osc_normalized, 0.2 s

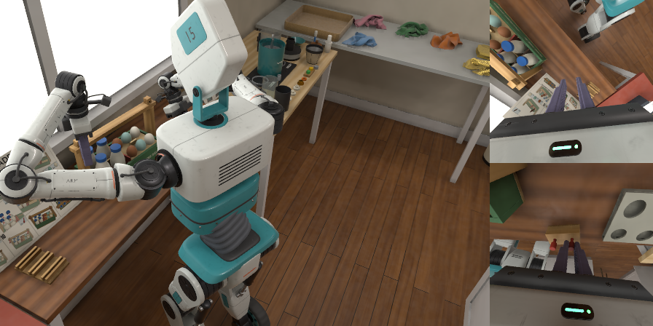R 477 -243 67, -49 -11 -86, 21 -98 0, 14. L 310 290 323, 0 0 -100, -96 28 0, 26. Base. Camera -727 678 1184, 53 -56 -64, -69 -73 6

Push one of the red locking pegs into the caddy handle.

[0.001, 0.003, 0.141, 0.010, -0.022, 0.001, 1.00, 0.000, 0.000, 0.000, 0.000, 0.000, 0.000, 0.60, 0.000, 0.000, 0.000]
